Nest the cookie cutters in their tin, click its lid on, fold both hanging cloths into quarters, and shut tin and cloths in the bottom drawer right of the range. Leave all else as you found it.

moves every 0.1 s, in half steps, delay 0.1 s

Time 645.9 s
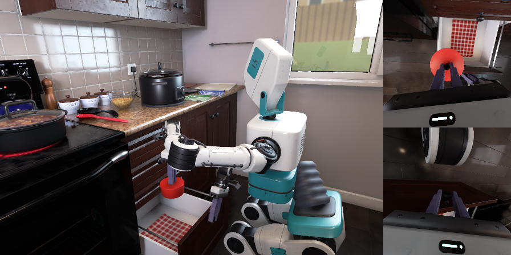C518 R519707502473590467451457424034e581655585 L472643492493600502536500593016e490575417

hold
R504502500
hold
R500500500500500500500
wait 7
R500500500500500500516
hold
hold
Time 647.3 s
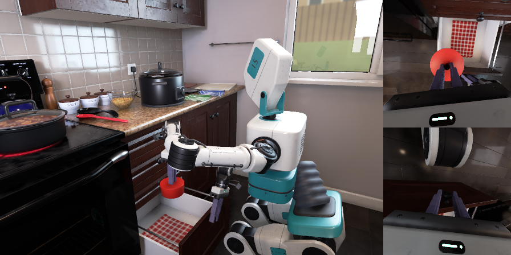C518 R520707502474590466451458424034e581655585 L472643492493600502536500593016e490575417

hold
hold
R502488504500500498500 L502504500
R510472510 L502514502500502500500
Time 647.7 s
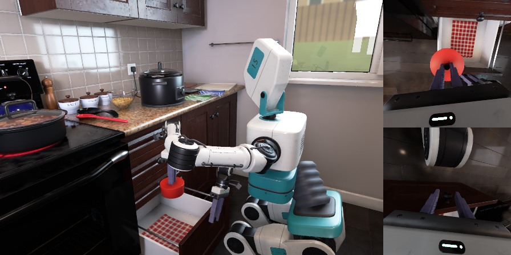C518 R520707502474591466451458424050e582655585 L472643492493600502536500593016e490575417

R515454521 L504524504500504500500
R517440529502498500500 L506532508500504500500
R517434537506496500500 L506538510500506500500
R516434547508494500500 L506542508500506500500
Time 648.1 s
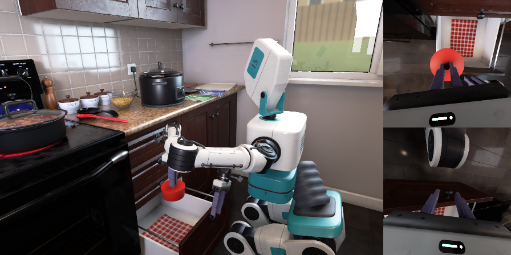C518 R523697506475591467452458423050e581652589 L473648493493600503538500592016e489576417

R514438557512490502500 L506544508500506500500
R512446566518486503500e484454541 L508544510500506500500
R507452572524482503500 L508544510500506500500
R503456578526480503500 L506542510500506500500e494508512
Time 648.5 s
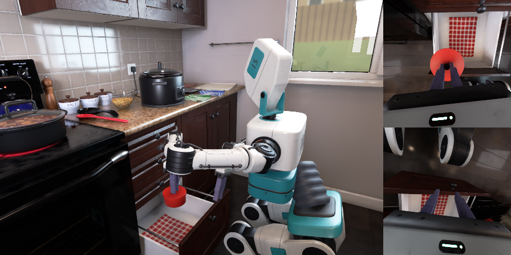C518 R527682520475594475460467415050e578642600 L474660496494600503543500590016e487581420

R503458580526480505500 L506542510500506500500
R503458580526480505500 L506542510500506500500
R503458580526480503500 L508544508500506500500
R503458582526482503500e506442540 L506544508
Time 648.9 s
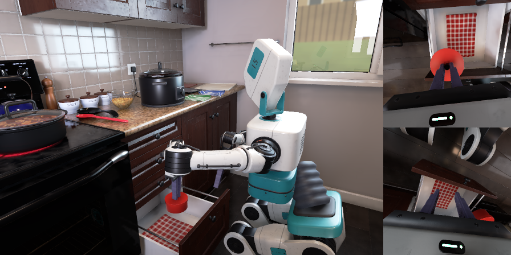C518 R528674536474596488473481406050e578634606 L476669498494600503547500588016e486583423

R503456580526482505500e508424546 L506542508500504500500
R505454578526480505500e512420542 L506542508502504500500
R505448576526480503500e516418541 L504544506502504500500
R507442572526482503500e521418537 L504544504500504500500
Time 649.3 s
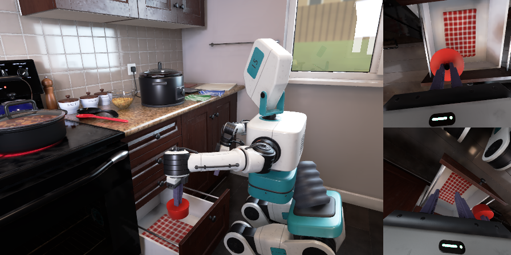C518 R529664554471596503488500401050e581619616 L477679500494600504550500587016e484587426

R509436568526482505500e525418529 L506544506
R512432566526482505500e531428525 L504542506
R512430564524482503500e537424521 L504544502
R510428564524482503500e543432520 L504544504
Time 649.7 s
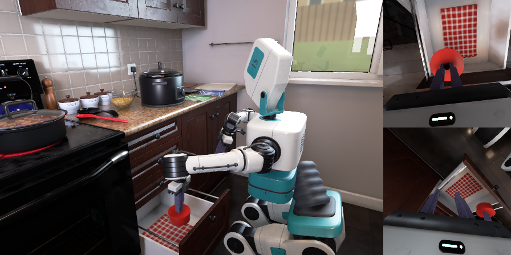C518 R531647571466592519504521402050e590597625 L478691501494600504551500586016e483593430

R512426564526482505500e547448516 L502544502
R512428562526482505500e551462516 L504544502
R512426562524482503500e554468512 L504544502500502500500
R510424562524482503500 L502542504
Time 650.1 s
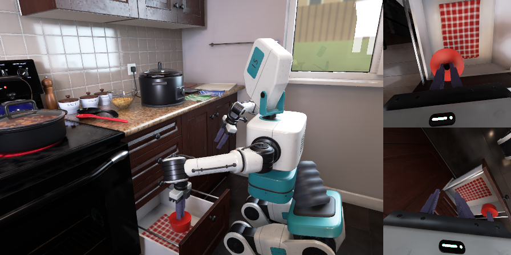C518 R534631586459586530517540410050e602587628 L479701501494600504551500586016e482598434

R510426562526482505500 L502544504
R510426564526482505500 L504546502
R512424562526482505500 L504544502
R512424562526482505500 L504544502
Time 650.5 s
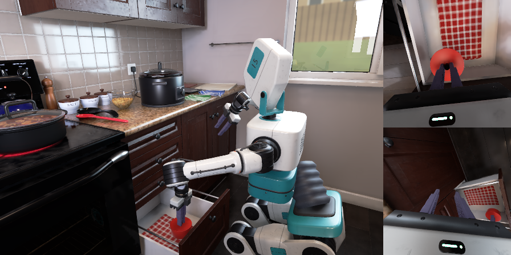C518 R536614600451578539528556422050e615584629 L479712502494600503552500585016e482604437

R510426562526482505500 L504544502
R508426562526482505500 L504544502
R506424560526480505500 L502544502e501522520
R506426562526480505500 L502544502
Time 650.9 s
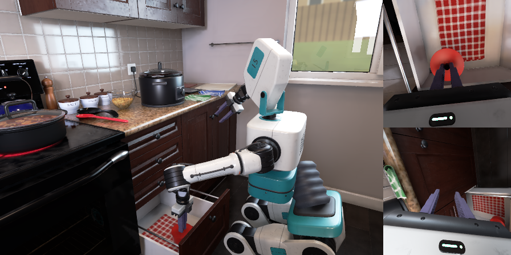C518 R538599612443569545535569437050e625583629 L480721503494600504552500585016e482608440

R502428564526482505500 L504542504
R498428564526482505500 L504542504
R496434558524482505500 L502542502
R494442552522484505500 L502536502
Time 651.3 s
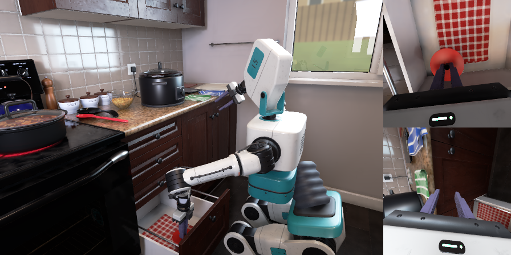C518 R538581628433557548541582460050e637585628 L481732503494600503552500585016e484616445

R494456542518488505500 L502526502
R497470530512492504500 L502518502
R497482516506496502500 L502510500
L500502500
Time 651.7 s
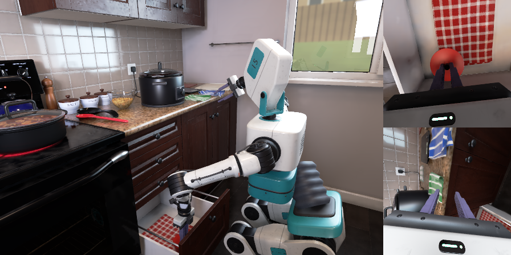C518 R537572636428550548542587472050e639586627 L481738504494600504552500585016e485619447

R500498500
hold
hold
L498502502
L498506504
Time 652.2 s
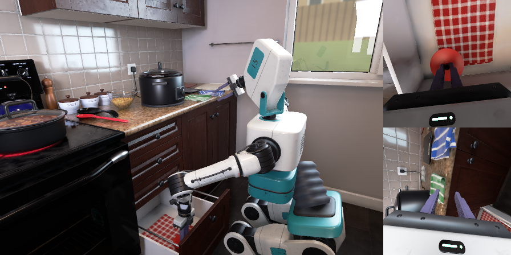C518 R537572636428550548541587473050e639586627 L481738504494600504552500585016e485619447

L500508504
L500508504500500502500
L498508506
L498508506
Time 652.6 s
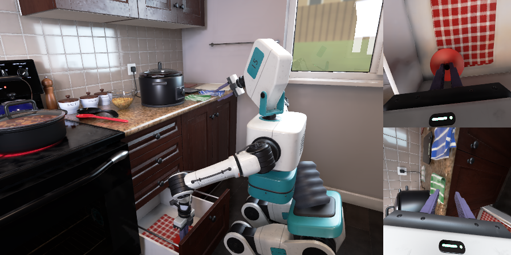C518 R537572636428550548541587473050e639586627 L481741505493600503552501585016e485621449

L500508504
L500506502
L500504500
L500504500
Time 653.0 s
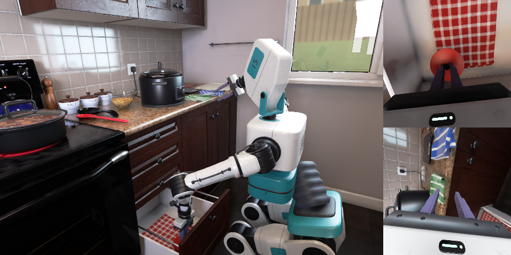C518 R537572636428550548541587473050e639586627 L481742505493600504552500585016e486622450

L500506500
L500504500
L500504500
L500504500
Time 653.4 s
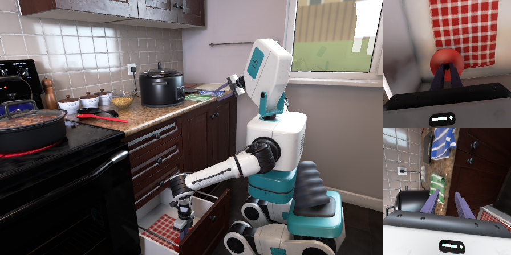C518 R537572636428550548541587473050e639586627 L481744505493600504552500585016e486623450

L500504500
L500504500
L500506500
L500506500
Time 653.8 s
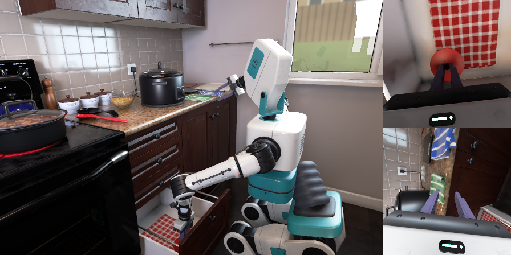C518 R537572636428550548541587473050e639586627 L481745505493600504552500585016e487624450

L500506500
L500498500
hold
hold
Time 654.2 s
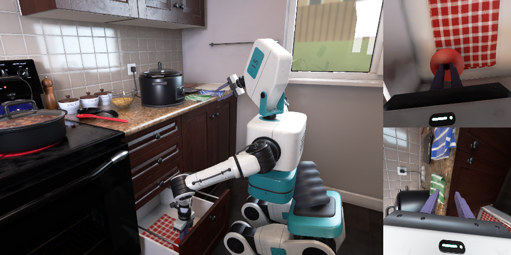C518 R537572636428550548541587473050e639586627 L481745506493600504552500585016e487624450

hold
hold
hold
L502502498500498500529
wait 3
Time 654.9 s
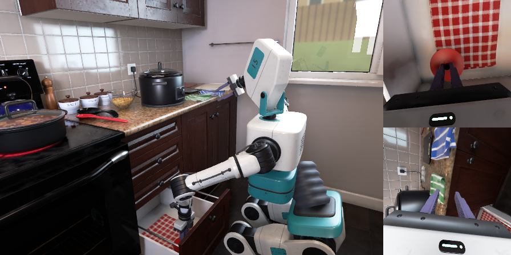C518 R537572636428550548541587473050e639586627 L481745505493600504551500586024e487624450

hold
hold
R500500500500500500482 L500494500
R498500502500500502500 L498478500
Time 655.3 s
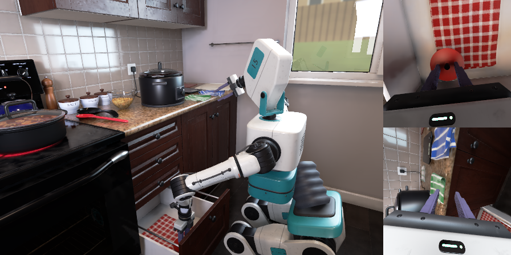C518 R537572636428550548541587473050e639586627 L481745505493600503551500586045e487624450

R494502504502500502500 L498458498
R492504506504500504500 L498440496
R492504506504500506500 L498426496
R492502508504500506500 L498416496
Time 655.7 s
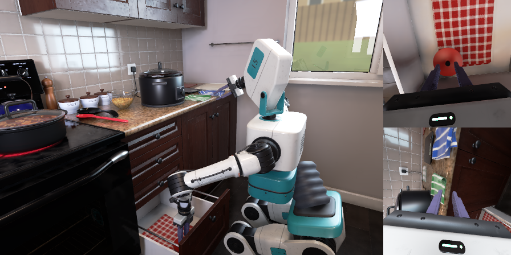C518 R536572637426546549539589475032e640587627 L481732505493600504551500586045e484616445

R490502508504500506500 L498412496
R488504508504498504500 L498412494e491442474
R490504508504498506500 L496414490500502500500
R490504508504500506500 L493418486500502502500
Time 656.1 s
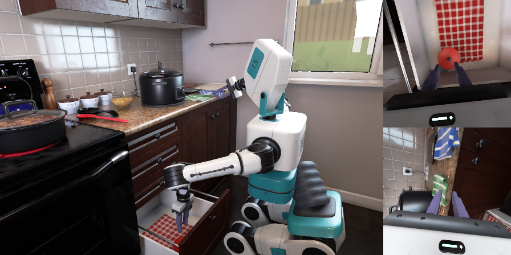C518 R533573639424542550535591477032e642589626 L480712503493600504552500586045e482604437

R490502508504500506500 L487420479502502504500
R488504508504500506500 L481424473504502504500
R490502508504500506500 L477426467506504506500
R490504508504500506500 L471430463506504510500
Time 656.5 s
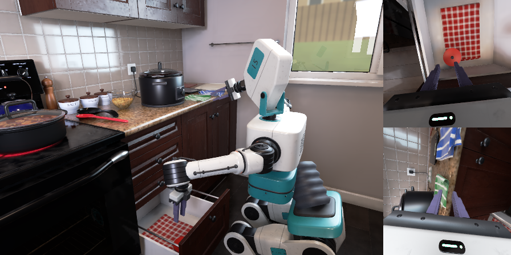C518 R531574640422537551531593480032e643589626 L477696498489599507553500585045e483597428

R490504508504500506500 L468432457506504512500
R490504508504498506500 L466434453508506512500
R490502506504498506500 L464436453508506512500
R490502506504500506500 L464434453508506512500
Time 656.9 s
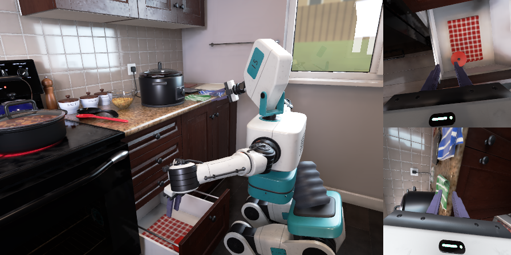C518 R528574642420531551526595483032e645591625 L468679487479597515557500582045e493591407

R490504508504500506500 L464436455508506512500
R492504508 L468444459508504510500
R492502506502500504500 L475454465506504508500
R494502504502500504500 L481466473504502506500
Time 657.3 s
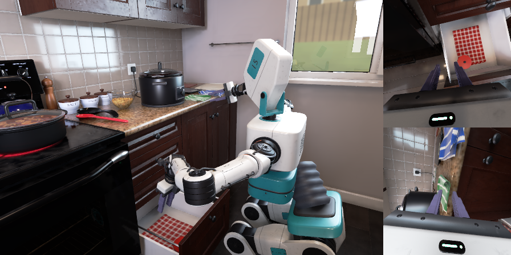C518 R526575644419527552523596485032e645591625 L461666478472594521560500580045e504591393

R498502502502500502500 L489478484502500504500
hold
hold
L498500500500500500500
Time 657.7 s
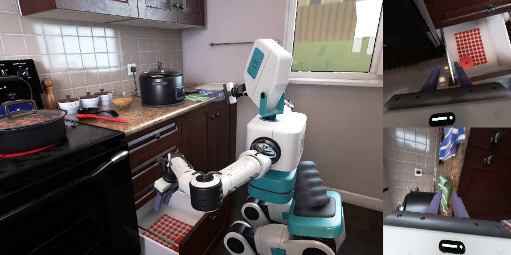C518 R526576644419526552522597486032e646592625 L460663476470593522560500580045e506592391

hold
L500500500
R498498502
R494500504
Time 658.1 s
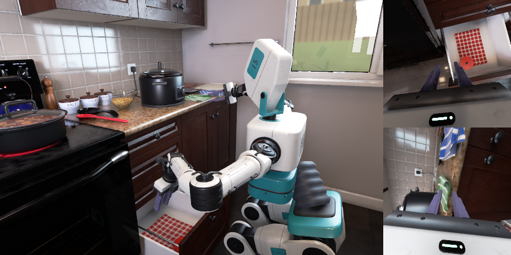C518 R526575644419526552522597486032e646592625 L460663476470593522560500580045e506592391

R492500506
R490500506
R490500506
R494500504
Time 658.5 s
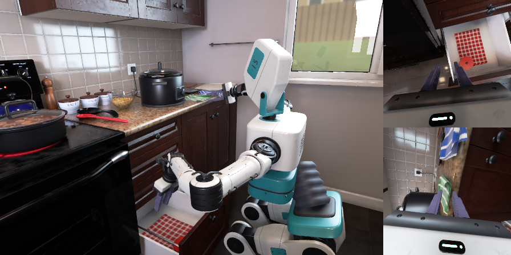C518 R524575646419526552522597486032e644592626 L460663476470593522560500580045e506592391

R496500504
R496500502
R496500502
R496500502
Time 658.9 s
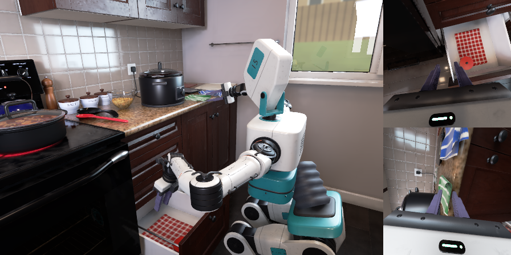C518 R523575646419526552522597486032e643591626 L460663476470593522560500580045e506592391

R496500504
R496500504
R496500502
R496500502
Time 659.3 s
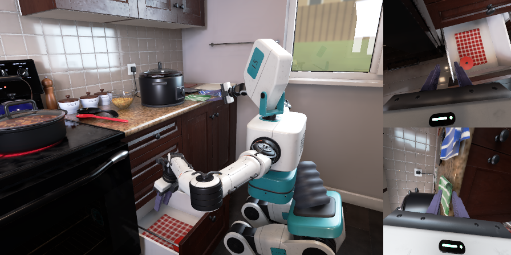C518 R522575647419526552522597486032e642591626 L460663476470593522560500580045e506592391

R496500504
R494500504
R500500500
hold
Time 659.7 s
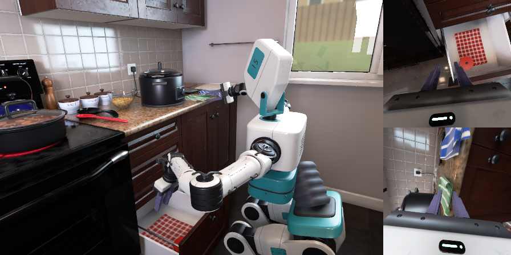C518 R522575647419526552522596486032e642591627 L460663476470593522560500580045e506592391

hold
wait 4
R500498500
R500494502
R500494502
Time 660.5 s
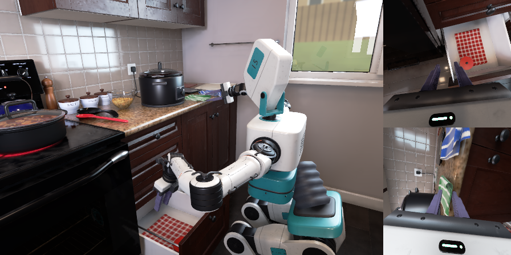C518 R522575647419526552522597486032e642591627 L460663476470593522560500580045e506592391

R498492502
R498492502
R500500500500500500500
hold
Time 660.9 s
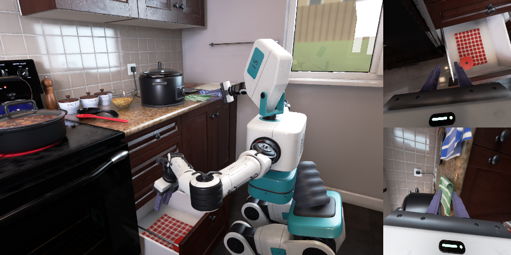C518 R522574647419527552522596486032e641591627 L460663476470593522560500580045e506592391

R500502500
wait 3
R500500500500500502500
R502498498
R502494498502500502500
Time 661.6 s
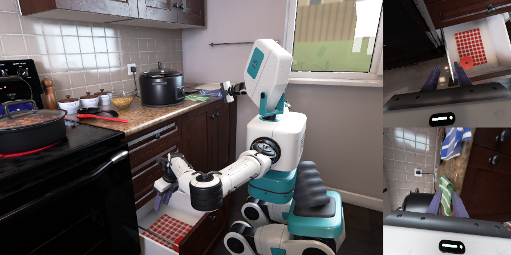C518 R522574647419526552522597486032e642591627 L460663476470593522560500580045e506592391

R500492500
R500494500
R498492500
R498492500
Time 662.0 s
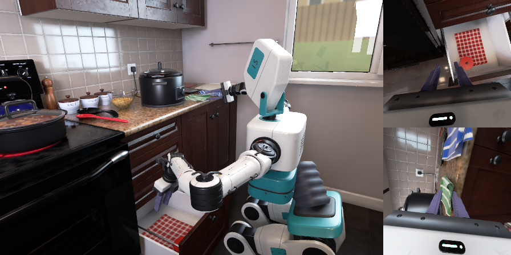C518 R522573647419525552521597487032e642591627 L460663476470593522560500580045e506592391

R498492502
R498492502
R496494502
R496496504
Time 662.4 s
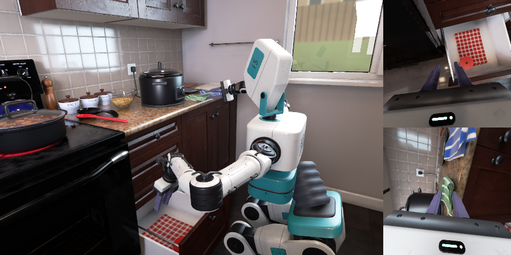C518 R522571647418525552521597486032e640591627 L460663476470593522560500580045e506592391

R496496504
R494498504
hold
hold
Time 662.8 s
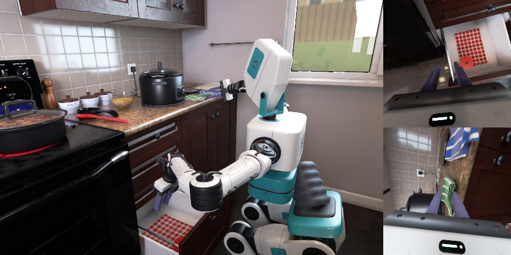C518 R521570648418525552521597486032e639591627 L460663476470593522560500580045e506592391

R500500500
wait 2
R496500502
R492502504498500498500
R492504506
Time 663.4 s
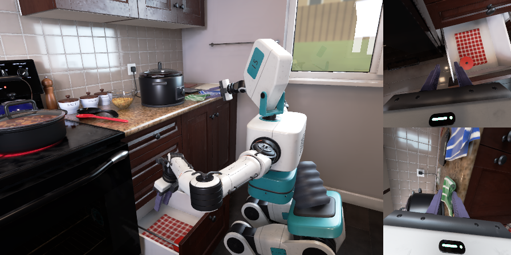C518 R520571648419526552522597486032e638591628 L460663476470593522560500580045e506592391

R492502508
R490502506
R490500506
R494500506
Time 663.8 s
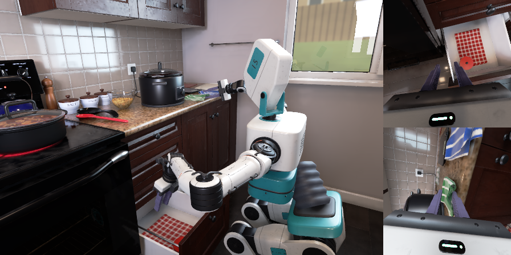C518 R517571650419526552522597486032e636591628 L460663476470593522560500580045e506592391

hold
hold
hold
R496500502500500500468
R494500504
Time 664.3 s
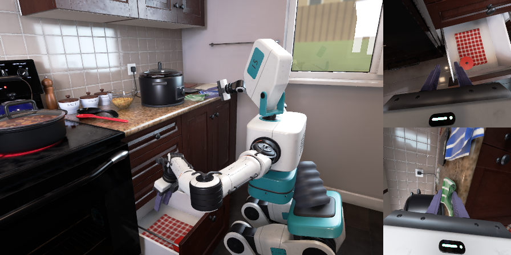C518 R517571650419526552522597486032e636591628 L460663476470593522560500580045e506592391

R492500504
R494500504
R496500502
hold
